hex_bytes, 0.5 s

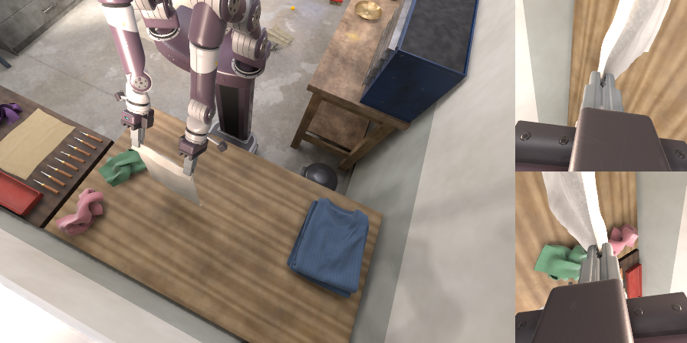R -368 749 390, -25 81 -53, -35 -59 -73, 4. L -181 744 287, -27 79 -56, 35 62 71, 4. Base. Camera 1884, 6 93 36, 100 -7 0

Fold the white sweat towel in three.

8007FF8007EB7FB804F737FC7F6803800800800F8F800800800
